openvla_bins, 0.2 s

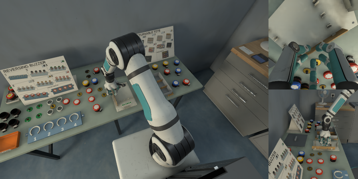R -170 18 995, 0 57 82, -93 30 -21, 32, tips 0 -24 147, 23 -8 147, 14 19 147, -14 19 146, -23 -8 147. Base. Camera 1687, 0 -58 -82

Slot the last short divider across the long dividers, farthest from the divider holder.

128 127 128 128 129 128 51 128 128 128 128 128 128 128 128 128 128 128 128 128 128 128 128 128 128
